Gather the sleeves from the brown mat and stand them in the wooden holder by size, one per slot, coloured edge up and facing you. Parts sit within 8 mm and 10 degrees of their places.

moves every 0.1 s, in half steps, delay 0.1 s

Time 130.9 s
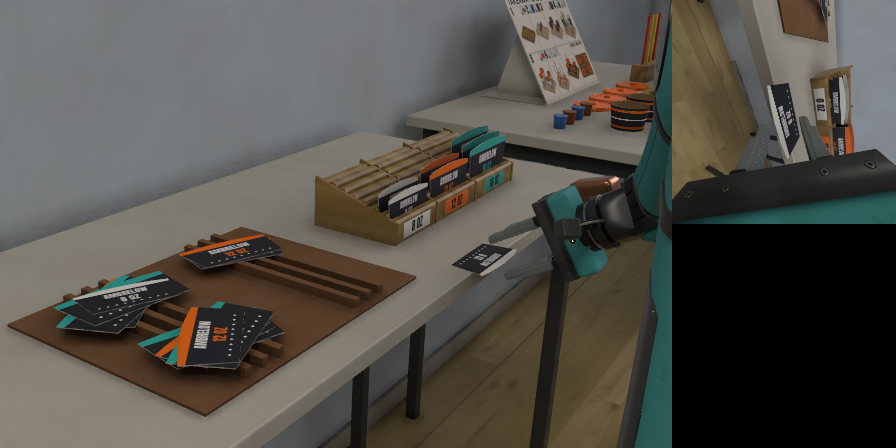C520 R561608511426545550463411525034

R492500506530500544496
R489498506526500540500
R489498506520500532500
R494496503512500519500
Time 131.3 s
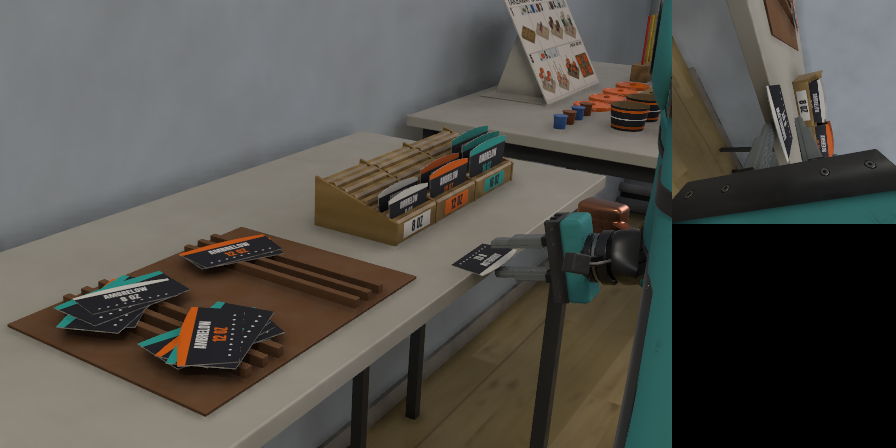C520 R560608512419521555482402512030

R497496500507500510469
hold
hold
hold
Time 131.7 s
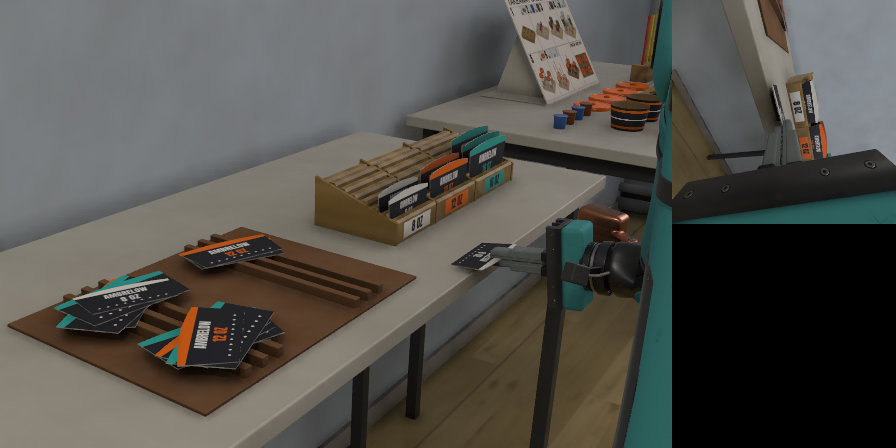C520 R559608513418514556488401507000

hold
hold
R500486497
R499472499501500496500
R492448506506496476500
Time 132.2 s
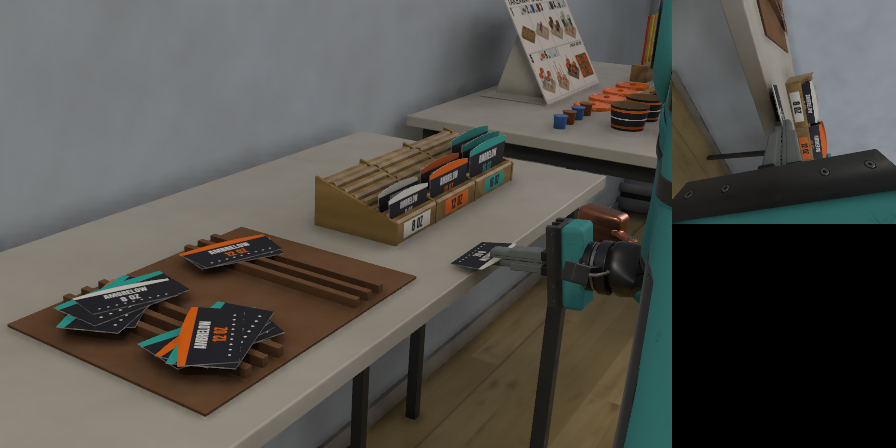C520 R559607513418514556488401508000

R482432514514492453500
R477430519524484432500
R474438522533476419500
R476448524540468415500
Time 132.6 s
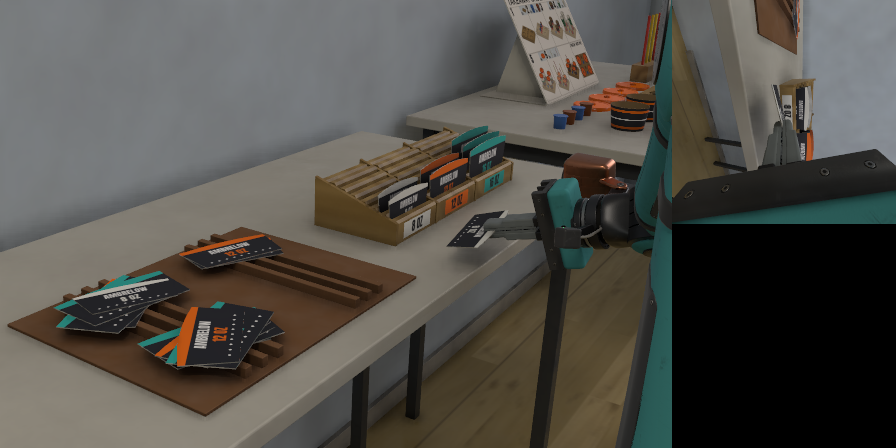C520 R556597516422534552457410495000

R474452525543460415500
R473456527540454418500
R470458530539450419500
R467460530536444422500
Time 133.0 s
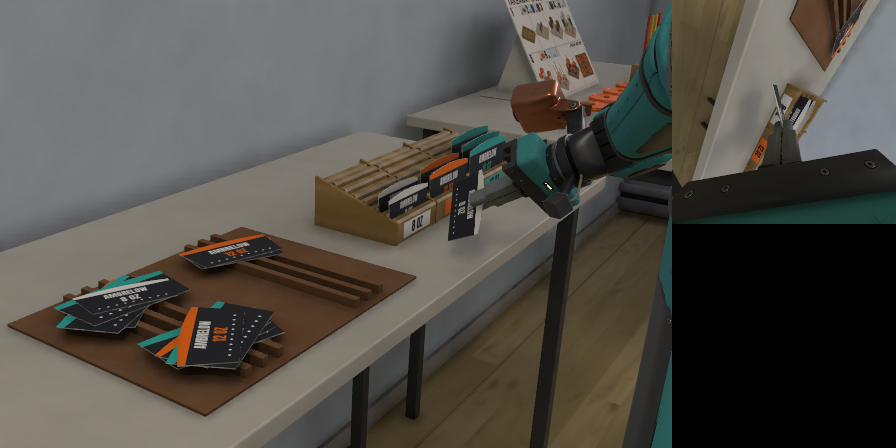C520 R551590521433559545426445461000

R464462530534440425500
R465462533528434428500
R463464534525430431500
R463466534521426433500
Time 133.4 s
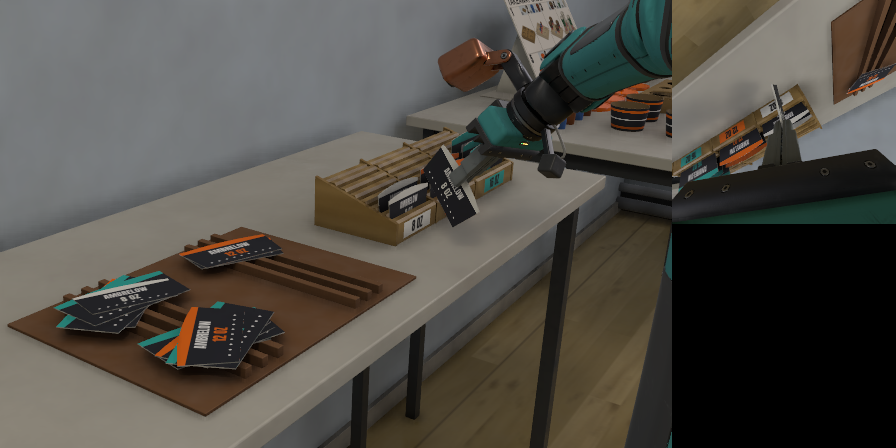C520 R545584526448578535432487428000

R460470534517424434500
R460470534513420439500
R459472536507418442500
R460476534502414445500
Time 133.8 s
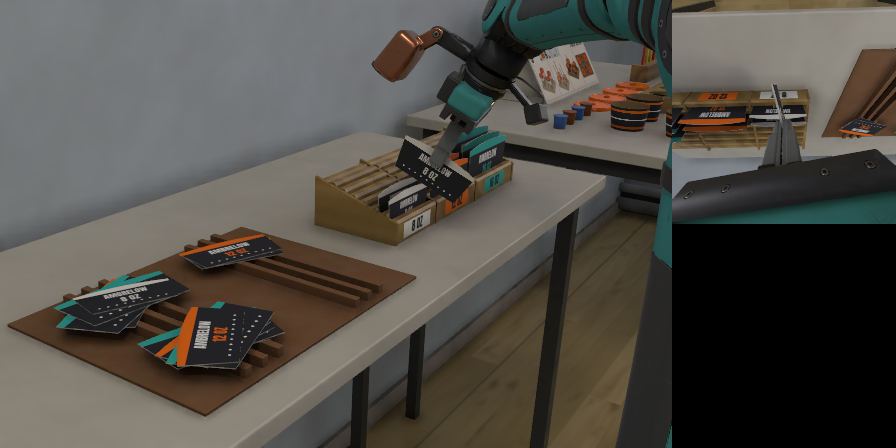C520 R538579532467592522472513405000

R459478533499412448500
R460482531494410451500
R462482530491408457500
R464486530490406464500
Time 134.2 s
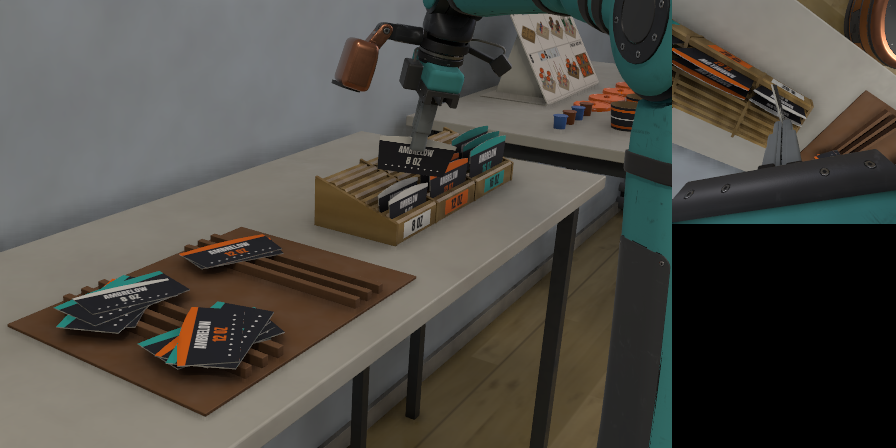C520 R532577537485598510520513403000

R467488527490404472500
R467494527493406480500
R469502525495414487500
R478514518497440494500
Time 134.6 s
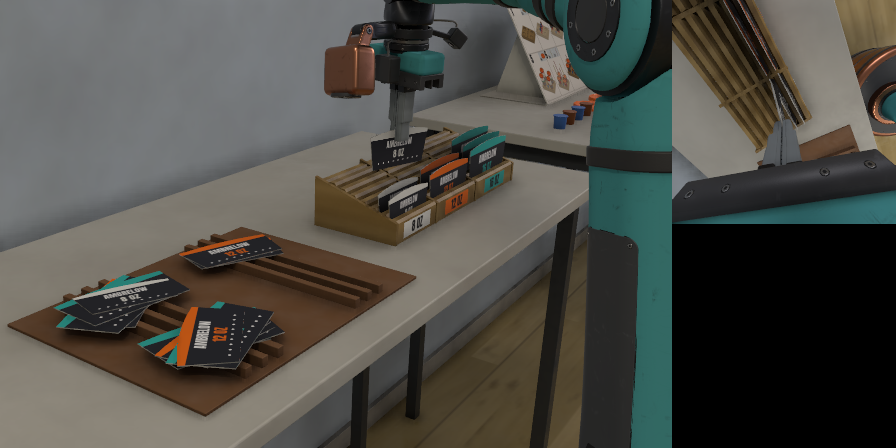C520 R526575543499600502569502428000

R489520509
R497518500
R500510497500498500500
hold
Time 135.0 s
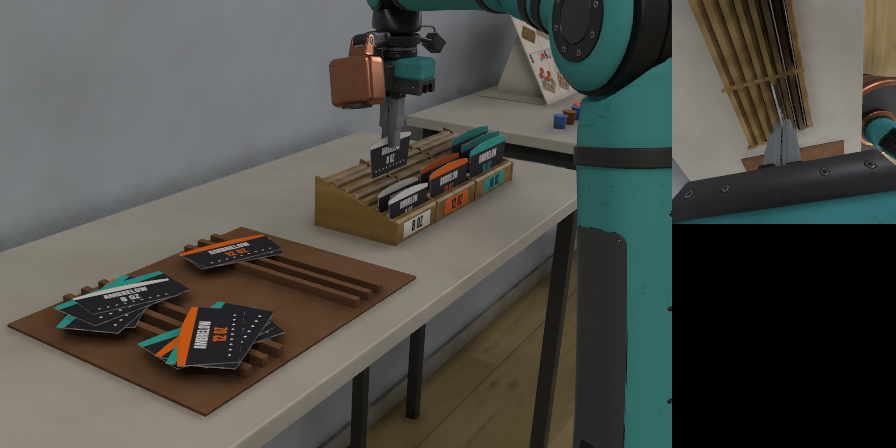C520 R524579545500600500582500443000

hold
hold
R501510499
R501526499
R501536499
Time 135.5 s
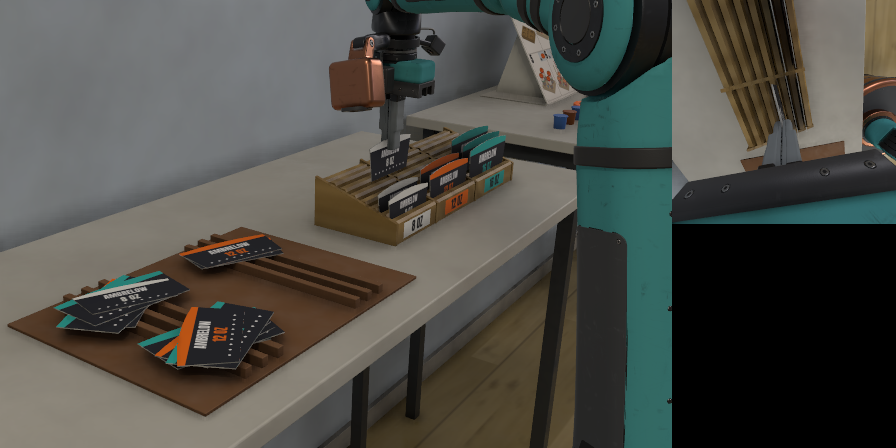C520 R524580545500600500582500443000

R500538497
R501536496
R500536497
R501538496
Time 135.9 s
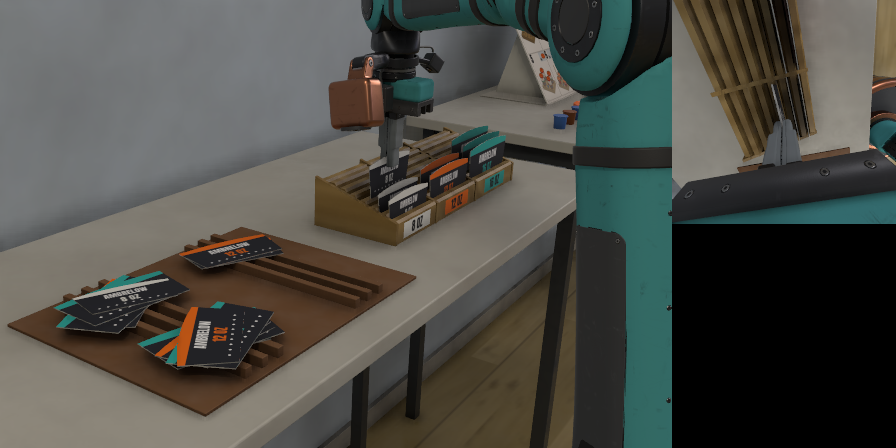C520 R524587545500600500582500443000

R500536497
R500528497
R500518497
R501508499
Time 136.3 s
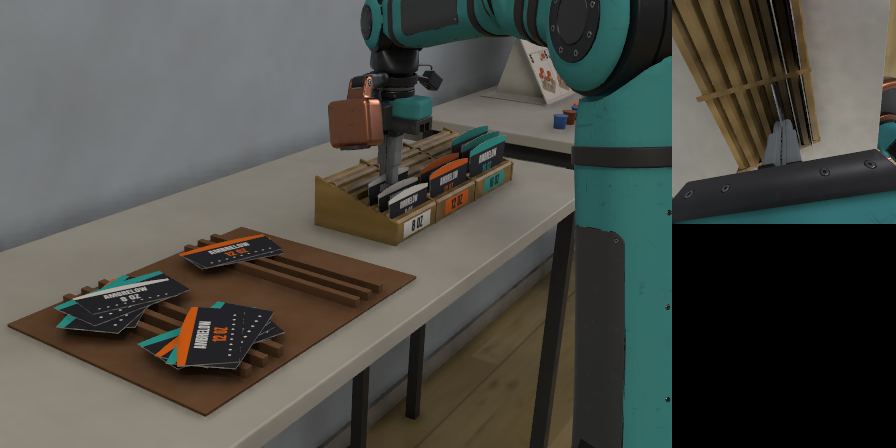C520 R524593545500600500582500443000

R501502499500500500510
hold
hold
hold
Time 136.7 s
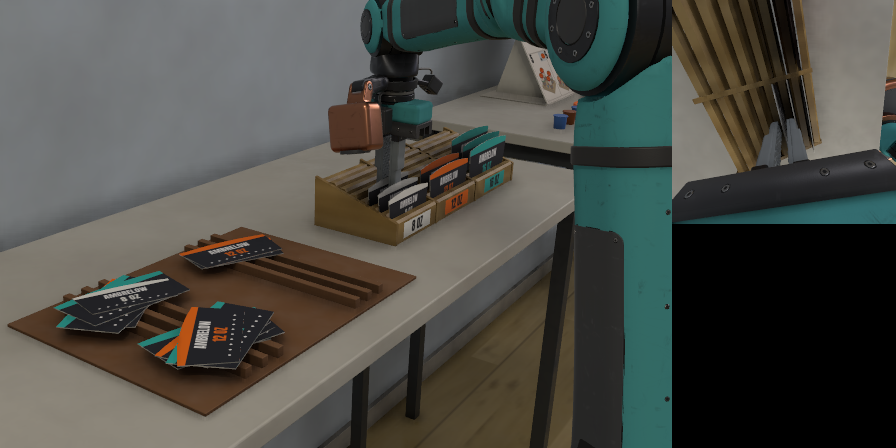C520 R524594545500600500582500443010

hold
hold
hold
R500484497
R497472494
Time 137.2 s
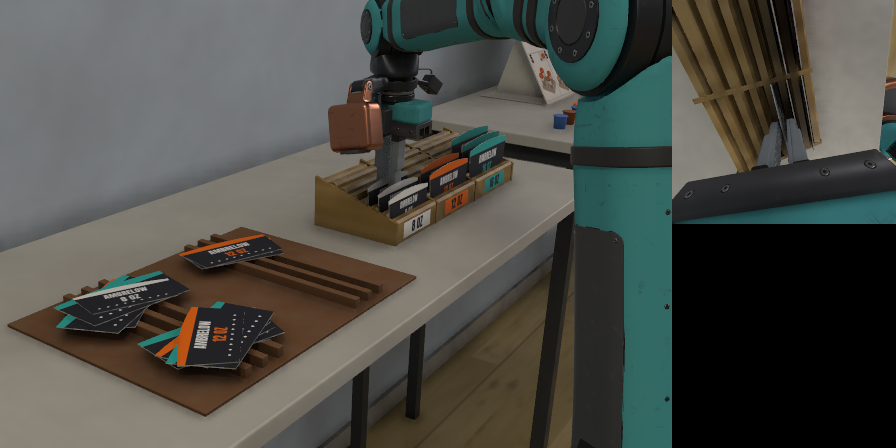C520 R524594545500600500582500443010

R479454481500502500500
R455446464500506500500
R418460438500512500500
R392484420501518501503
